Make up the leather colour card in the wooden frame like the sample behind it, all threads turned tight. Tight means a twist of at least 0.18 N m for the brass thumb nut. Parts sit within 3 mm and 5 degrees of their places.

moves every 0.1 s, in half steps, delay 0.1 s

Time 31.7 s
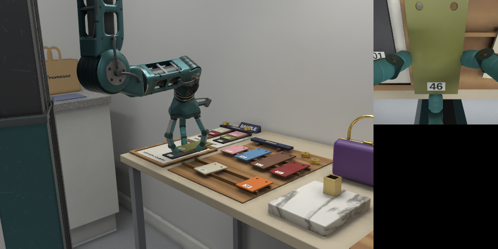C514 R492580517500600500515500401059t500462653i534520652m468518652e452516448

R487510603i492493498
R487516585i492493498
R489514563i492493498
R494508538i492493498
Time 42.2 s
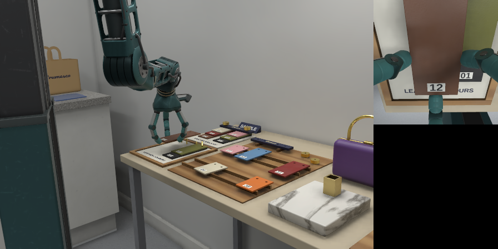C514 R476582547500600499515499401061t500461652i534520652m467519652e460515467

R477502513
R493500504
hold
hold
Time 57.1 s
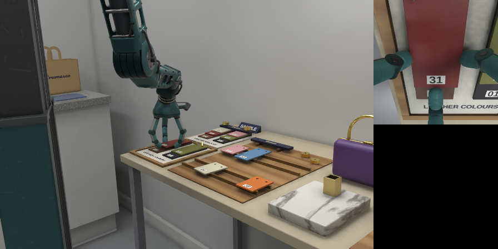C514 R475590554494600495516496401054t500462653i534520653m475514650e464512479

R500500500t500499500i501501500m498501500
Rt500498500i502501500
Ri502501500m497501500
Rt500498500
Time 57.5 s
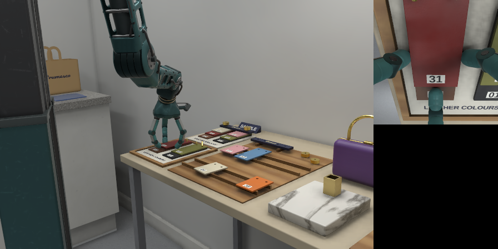C514 R475590555494600495516496401058t500459653i536521653m474515650e464512479

Ri502501500
Rt500501500
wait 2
R500474500
R503448498502500499500t500498499i502501500m499501500
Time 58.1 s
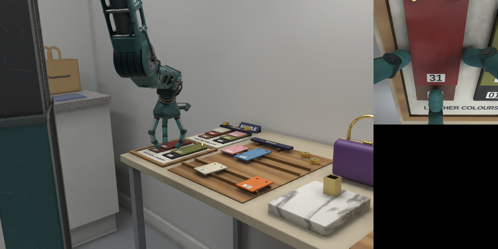C514 R475590555494600495516496401060t500459653i537521653m472516650e464512479

R519440489514500493500t500497499m493504501
R538452477524500486500i501500500m492505502
R548464471531500482500t500499500i499500500m493504502
R552470470534500479500
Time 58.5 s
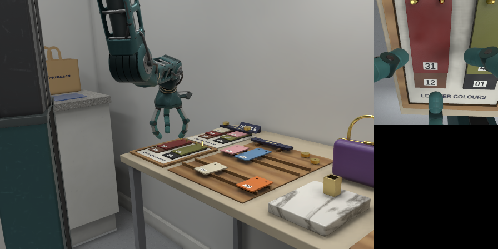C514 R479579553499600504516504401067t500457652i538522653m467519651e462514470

R555474471534500479500m498501500
R559478470534500479500
R573484466532500479500
R587490457526500478500
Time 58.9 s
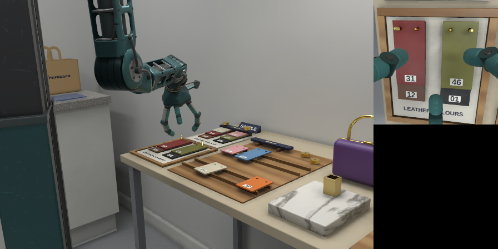C514 R491573547513595529518526405070t500457652i538522653m463521652e458516455

R599500453517500479500
R603510453507502481500
R603518456497502485500
R593522460492502488500
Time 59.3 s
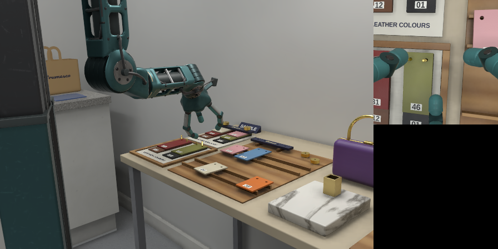C514 R511573538526587541522536409070t500457652i538522653m463521652e455516452

R573520468490502492500
R549516477489502495500
R526508488
hold
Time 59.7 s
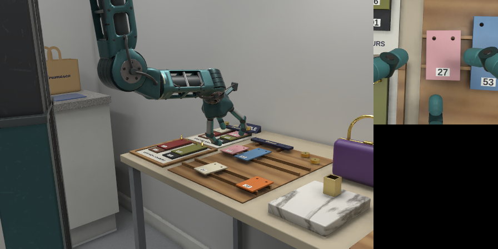C514 R527577531531588536523529407070t500457652i538522653m463521652e460516456

R500500500
hold
R500502500498500501500
R502504503493500504500
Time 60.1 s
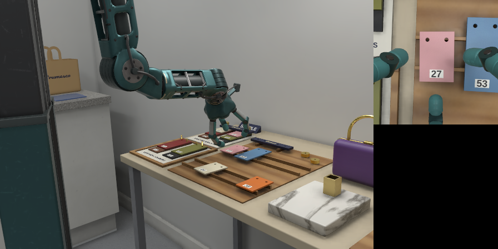C514 R528577530532588535523528407070t500457652i538522653m463521652e461516457

R504508507488500511500
R507512507482500517500
R508514509478500522500
R508514509477500523500
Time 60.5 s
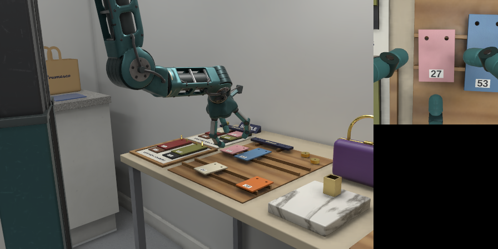C514 R528579531526593527521522405070t500457652i538522653m463521652e465516460

R508514509476500521500
R508516509476500521500
R508516509477500520500
R507520507482500517500
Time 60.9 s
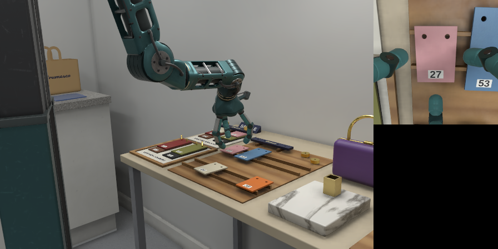C514 R530582532510599511519509402070t500457652i538522653m463521652e476513469

R504524507487500513500
R502526503491500508500
R501526502
R500518500
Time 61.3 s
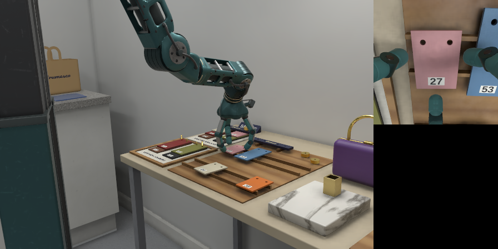C514 R530587533500600500518500402070t500457652i538522653m463521652e485508476

hold
hold
hold
Rt500502500i497499500m502499500
Rt500508500i496497500m507496500
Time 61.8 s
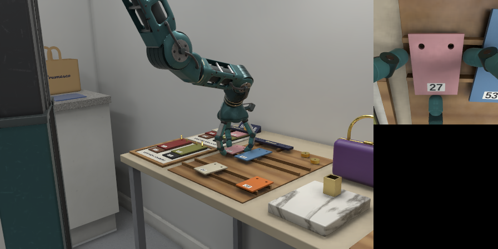C514 R530589533500600500518500402070t500457652i538522653m463521652e486508477

Rt500510500m504498500
Rt500505500i495497500m504498500
Rt500501499i495497498
Rt500504498i490494497m508496498
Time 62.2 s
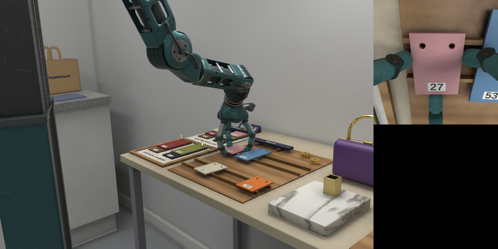C514 R531589533500600500518500402062t500462653i536521653m466520652e486508477

Rt500506498m508496498
hold
hold
R500480500
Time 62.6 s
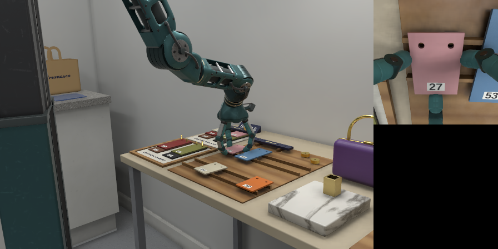C514 R530589533500600500518500402060t500461652i534520652m467519652e486508477

R496460501
R468452509
R437456520
R412470530498502501500
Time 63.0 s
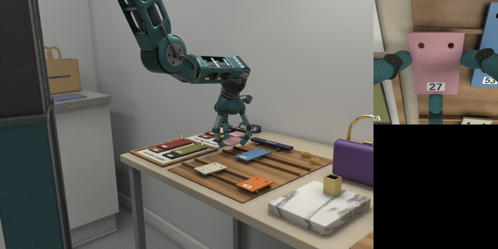C514 R526582535500600500518500402060t500461652i534520652m467519652e482509475

R399488536500504500500
R396506535
R404516533501502502500
R427516524
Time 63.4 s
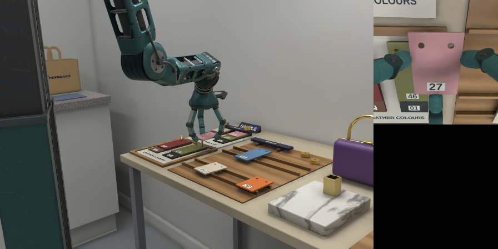C514 R506580542501600500516500401060t500461652i534520652m467519652e471513472

R451512516
R474508508
hold
hold
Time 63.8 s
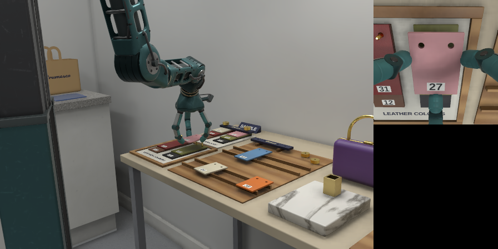C514 R496582545500600500516500401060t500461652i534520652m467519652e467514471

hold
hold
R500506500
R501512502
R501512502
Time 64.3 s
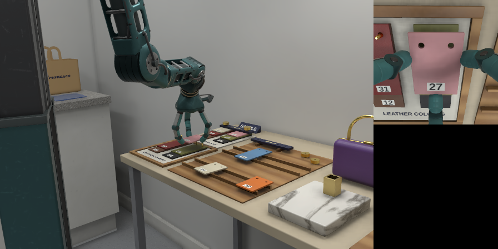C514 R497583545500600500516500401060t500461652i534520652m467519652e467514471

R501508502
R500508500i493495499
R500508500
R500506500
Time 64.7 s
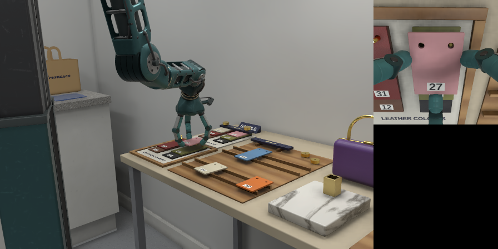C514 R497585545500600500516500401061t500461652i534520652m467519652e467514472

Ri492494498
hold
hold
R500508500498500501500
R500514500494500502500
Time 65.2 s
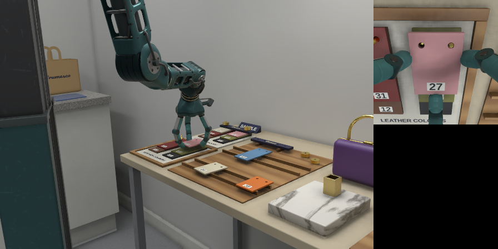C514 R497586545500600500516500401060t500461652i534520652m467519652e467514472

R501514502493500504500i493494498
R501510502493500507500t500504499i494496499m505497499
R503506501t500501500i498499500m502499500
Rt500499500i501500500m499500500
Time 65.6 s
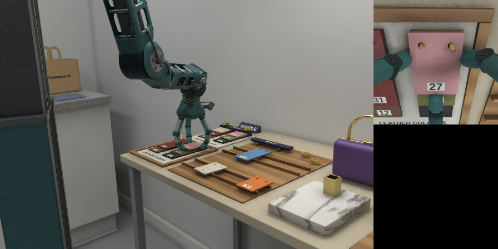C514 R497589545497600496516497401061t500461652i534520652m467519652e469512475

Rt500499500i501501500m499501500
Rt500498500i502501500m498501500
Rt500498500i502501500m498501500
Rm498501500
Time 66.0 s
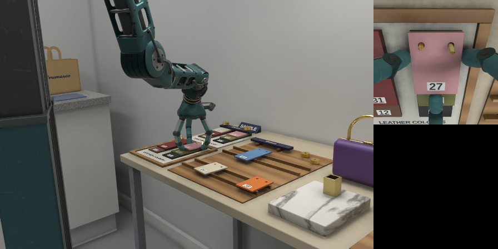C514 R497589545496600495516496401065t500459652i536521653m466520652e470512476

Rm498501500
Rm498501500
hold
Rm498501501
hold
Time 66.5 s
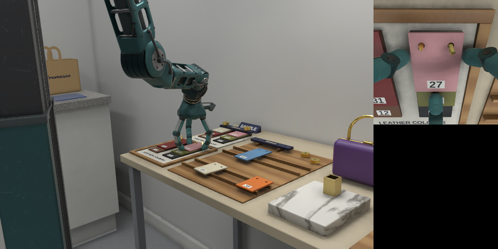C514 R497589545496600495516496401067t500458652i537521653m464521652e470512476

hold
R499474498
R500450493502500499500m498501500
R504446471513502491500t500499500
R508460444525504483500
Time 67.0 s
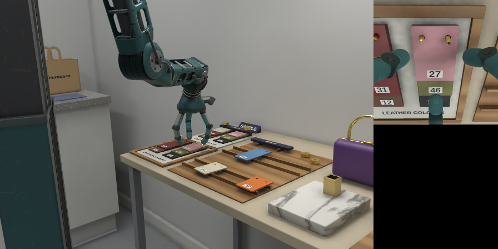C514 R497582544497600497516497401068t500458652i537521653m463521652e469513474

R511470426530504480500
R512476417531504477500
R516482408527506479500
R519490396522506483500
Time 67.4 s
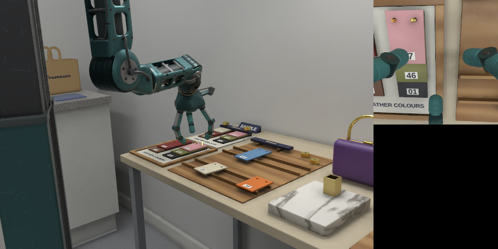C514 R500576529512598518514516402069t500457652i537521653m463522652e457516453

R522500392509506492500
R522508392496508501500
R523518398482508509500
R523524405476506514500
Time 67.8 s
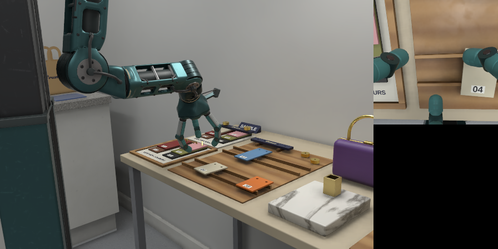C514 R504576507516596521510520403069t500457652i537521653m463522652e442514443

R519522425476504514500
R512516446481504511500
R506510472487502506500
hold
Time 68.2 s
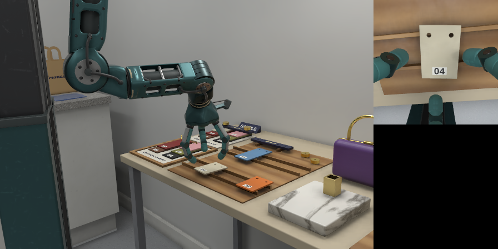C514 R507580493508599507506507400069t500457652i537521653m463522652e442515448

R500500500
hold
hold
hold
R504512502496500505500
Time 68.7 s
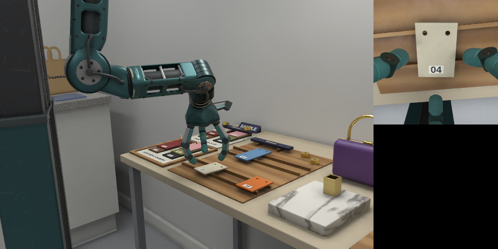C514 R507580493508600506506505400069t500457652i537521653m463522652e442515448

R505522504492500510500
R505530504492500510500
R504532502494500509500
R504530502
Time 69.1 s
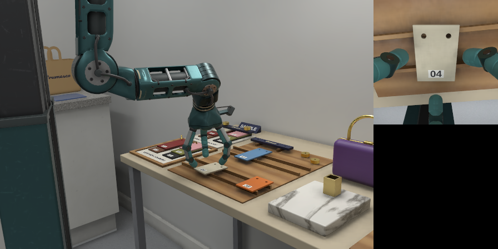C514 R508584493503600502506501400069t500457652i537521653m463522652e447516449

R501526502499500503500
R500516500
hold
hold
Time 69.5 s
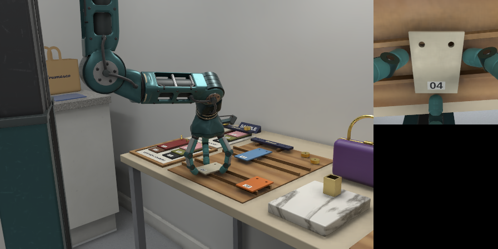C514 R508589493500600500506500400069t500457652i537521653m463522652e450516451

hold
Rt500505500i495497500m505497500
Rm509495500
Rm504498500
Rt500500501i499499499m500500501
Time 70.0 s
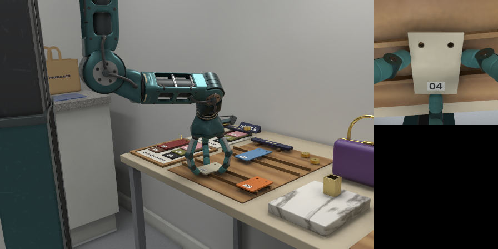C514 R508589493500600500506500400062t500460652i535520653m467519652e450516451

Rt500504499i494497498m503498499
Rt500508498i490494497m509495497
hold
Rm507496498
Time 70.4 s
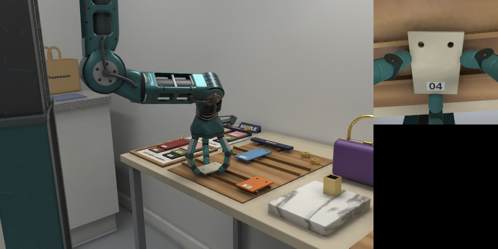C514 R508589493500600500506500400060t500461652i534519652m468518652e450516451

hold
hold
R500480500
R499460506
R489454531
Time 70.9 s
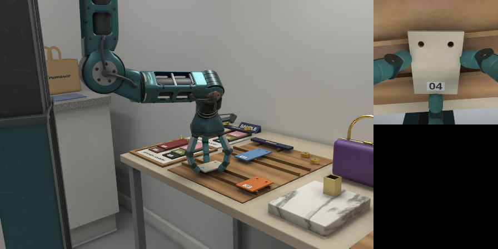C514 R508587493500600500506500400060t500461652i534519652m468518652e450516451

R476462562498498501500
R468474589500496500500
R465484603500496500500
R461492608500496500500
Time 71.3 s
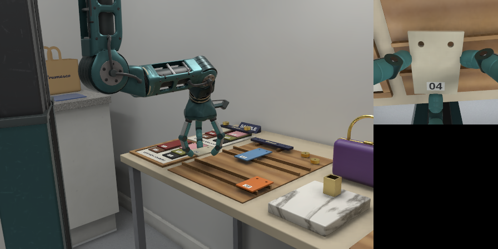C514 R503580507500600500507500400060t500461652i534519652m468518652e451516450

R459496609500496500500
R459500609503494501500
R461502608503494501500
R463506606i492494498
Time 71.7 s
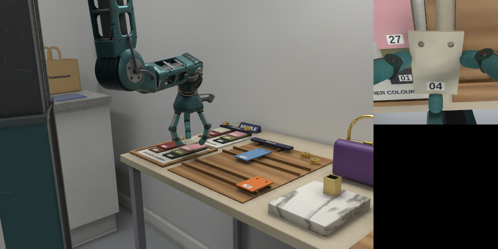C514 R495579530500600500511499401060t500461652i534519652m468518652e459516456

R461510608501496502500i492494498
R463512604501496502500i492494498
R465510595502496499500i492494498
R472508574502496499500i492493498
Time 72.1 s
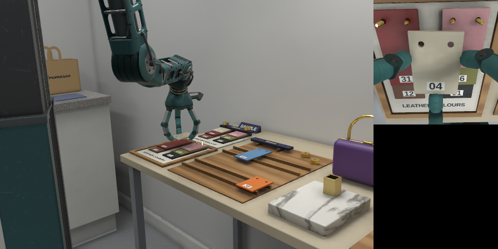C514 R487581552500600499514499401060t500461652i534519652m468518652e465514472

R481506551i492493498
R491502526i492493498
Ri492493498
Ri492493498
